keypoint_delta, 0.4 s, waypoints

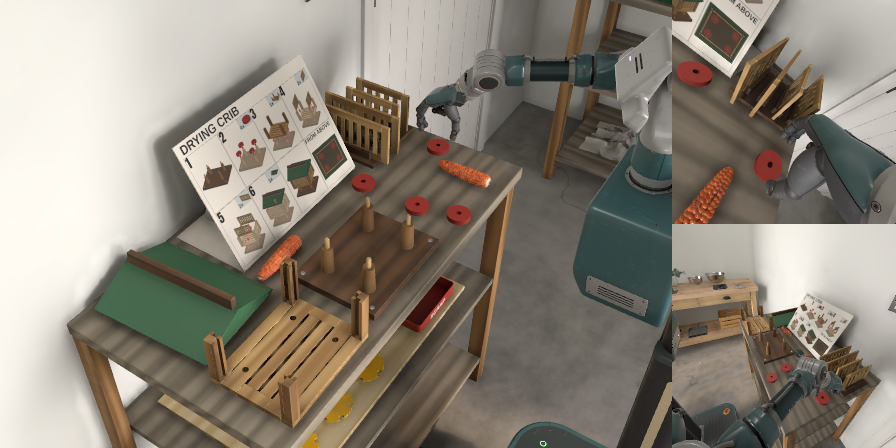R 228 1183 1612, 0 100 0, -83 0 56, 65, tips 15 7 124, 24 87 125, 6 87 125, -10 40 66, -21 39 60. Base. Camera 2063, -1 68 73, 100 2 0

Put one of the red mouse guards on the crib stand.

R502539502494500504509500494t500502500i500497500m501498500r500500500l500500499
